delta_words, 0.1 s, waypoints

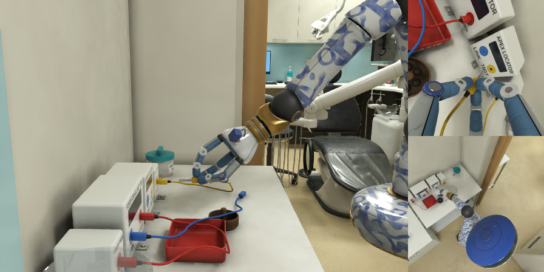R -8 273 881, -79 61 -11, -41 -39 83, 7, tips 0 -14 145, 6 3 145, -12 7 146. Base. Camera 1269, 0 20 98, 100 0 0

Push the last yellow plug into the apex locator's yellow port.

R left 39 down 37 away 19 cw 10 tipleft 1 close 7t499508496i499499499m508490494 B500500500
